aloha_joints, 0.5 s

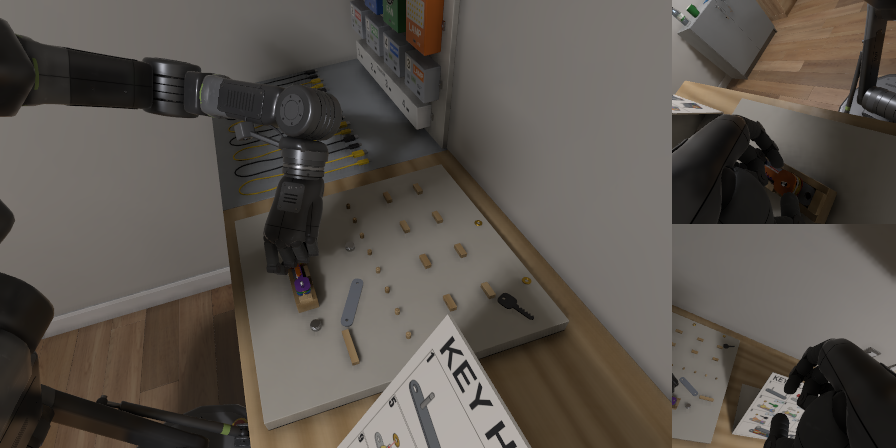R joints 134 7 -68 92 -82 113 -93, 298 46 563, 0 0 -100, 100 0 0, 11, tips 18 29 106, 17 65 108, 6 44 74, -10 40 66, -21 39 60. L joints 36 50 -45 102 94 -84 -73, 354 206 58, -1 0 -100, 35 94 0, 15, tips 18 -25 107, 18 -67 108, 7 -44 66, -10 -42 58, -22 -41 52. Torso joints 377. Base. Camera 472 -204 533, -8 71 -70, 99 -1 -12
[0.634, 0.871, -0.785, 1.772, 1.647, -1.473, -1.282, 0.16, 0.018, -0.025, 0.107, 0.018, -0.067, 0.108, 0.007, -0.044, 0.066, -0.010, -0.042, 0.058, -0.022, -0.041, 0.052, 2.344, 0.128, -1.178, 1.597, -1.423, 1.975, -1.618, 0.11, 0.018, 0.029, 0.106, 0.017, 0.065, 0.108, 0.006, 0.044, 0.074, -0.010, 0.040, 0.066, -0.021, 0.039, 0.060, 0.377, 0.000, 0.000, 0.000]

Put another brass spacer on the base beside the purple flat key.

[0.667, 0.888, -0.761, 1.815, 1.672, -1.498, -1.221, 0.16, 0.017, -0.025, 0.107, 0.018, -0.068, 0.108, 0.007, -0.043, 0.074, -0.010, -0.039, 0.064, -0.022, -0.040, 0.058, 2.344, 0.128, -1.178, 1.598, -1.423, 1.975, -1.618, 0.12, 0.018, 0.028, 0.106, 0.017, 0.065, 0.108, 0.006, 0.044, 0.075, -0.010, 0.041, 0.066, -0.020, 0.039, 0.060, 0.377, 0.000, 0.000, 0.000]
